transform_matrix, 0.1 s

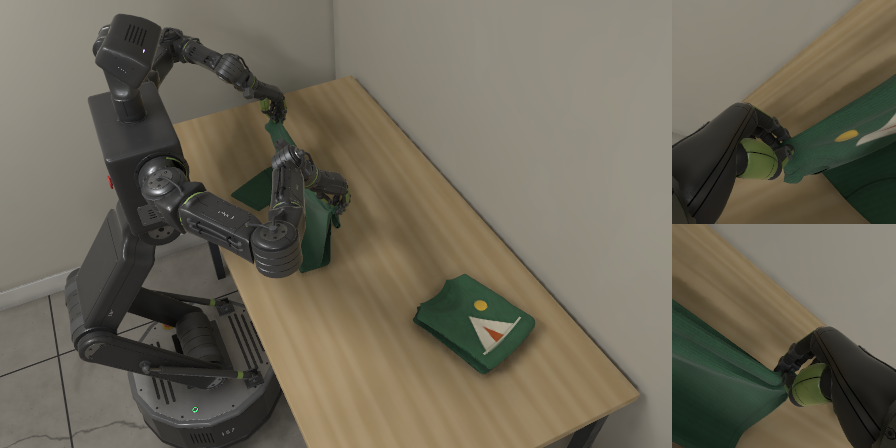R 420 -215 176, 1 1 -100, 100 1 1, 0, tips 11 53 117, 21 56 125, 4 62 126, -13 54 122, -28 55 110. L 418 204 175, 1 -1 -100, -100 0 -1, 0, tips 20 -52 120, 23 -64 127, 4 -53 123, -12 -52 122, -27 -54 109. Base. Camera -6 -1287 1261, 27 65 -71, 91 -41 -3
right matrix: -0.014 1.000 0.007 0.420 1.000 0.014 0.007 -0.215 0.007 0.007 -1.000 0.176; gripper: 0.000; thumb: 0.011 0.053 0.117; index: 0.021 0.056 0.125; middle: 0.004 0.062 0.126; ring: -0.013 0.054 0.122; little: -0.028 0.055 0.110
left matrix: -0.001 -1.000 0.006 0.418 -1.000 0.001 -0.010 0.204 0.010 -0.006 -1.000 0.175; gripper: 0.000; thumb: 0.020 -0.052 0.120; index: 0.023 -0.064 0.127; middle: 0.004 -0.053 0.123; ring: -0.012 -0.052 0.122; little: -0.027 -0.054 0.109
base: 0.000 0.000 0.000

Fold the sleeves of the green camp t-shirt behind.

right matrix: -0.013 1.000 0.009 0.434 1.000 0.013 0.007 -0.216 0.007 0.009 -1.000 0.163; thumb: 0.020 0.077 0.102; index: 0.020 0.034 0.114; middle: 0.005 0.046 0.119; ring: -0.012 0.052 0.121; little: -0.027 0.055 0.110
left matrix: 0.000 -1.000 0.008 0.432 -1.000 -0.001 -0.010 0.204 0.010 -0.008 -1.000 0.162; thumb: 0.021 -0.079 0.101; index: 0.019 -0.034 0.114; middle: 0.005 -0.045 0.119; ring: -0.012 -0.053 0.122; little: -0.027 -0.055 0.109
